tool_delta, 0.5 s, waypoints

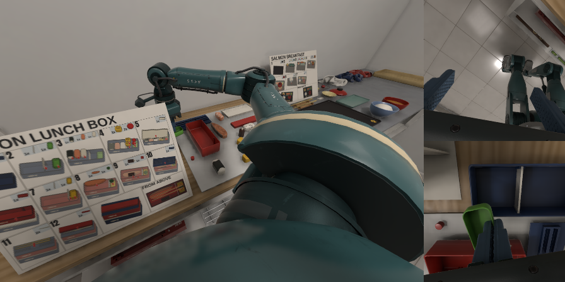R -162 350 463, -1 100 -1, -63 0 77, 2. L -393 221 -202, 0 100 0, 60 0 80, 110. Base. Head -53 42. Camera 445, 0 67 74, 100 0 0

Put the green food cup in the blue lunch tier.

R537512523500500526501 L500500500
